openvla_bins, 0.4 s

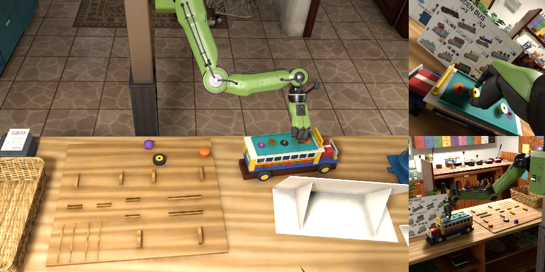R 346 4 1418, -4 71 71, 11 71 -70, 15, tips 15 27 124, 16 69 125, 6 44 70, -10 42 62. Base. Camera 1172, 4 -70 -72

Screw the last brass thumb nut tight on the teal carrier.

128 128 128 128 128 128 8 119 136 128 137 121 127 128 128 128 128 128 128 128 128 128
